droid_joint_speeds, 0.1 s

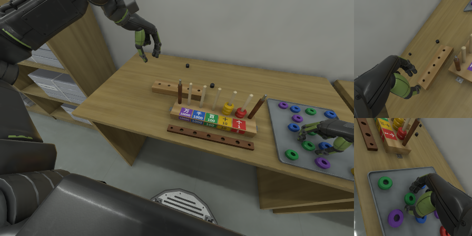R joints 69 89 -69 111 104 -55 -23, 419 -364 826, 1 1 -100, 76 65 2, 42, tips 15 18 125, 24 75 125, 6 75 126, -10 40 66, -21 39 59. L joints 113 59 -87 98 94 -73 17, 516 252 1002, 2 -1 -100, -91 42 -3, 32, tips 15 -23 124, 24 -70 125, 6 -71 126, -10 -40 66, -21 -40 59. Torso joints 260. Base. Camera 93 21 1223, 60 18 -78, 29 -96 0

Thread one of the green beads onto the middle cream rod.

[-0.01, 0.00, -0.01, 0.00, -0.01, 0.02, 0.00, 0.68, 0.000, 0.000, 0.000, 0.000, 0.000, 0.000, 0.000, 0.000, 0.000, 0.000, 0.000, 0.000, 0.000, 0.000, 0.000, 0.00, 0.00, 0.00, 0.00, 0.00, 0.00, 0.00, 0.67, 0.000, 0.000, 0.000, 0.000, 0.000, 0.000, 0.000, 0.000, 0.000, 0.000, 0.000, 0.000, 0.000, 0.000, 0.000, 0.000, 0.000, 0.000, 0.00]
